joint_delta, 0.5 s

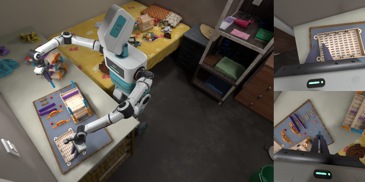R joints 110 52 -102 74 -80 97 71, 532 -383 225, 1 0 -100, -76 -65 0, 8. L joints 97 21 -124 57 -81 43 32, 720 205 66, 47 -5 -88, -10 -99 0, 27. Torso joints 348. Base. Camera 650 701 1218, -44 -41 -80, -70 71 3

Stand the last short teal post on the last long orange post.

R537407520537554532557492 L499499500498500500499500 B500500500
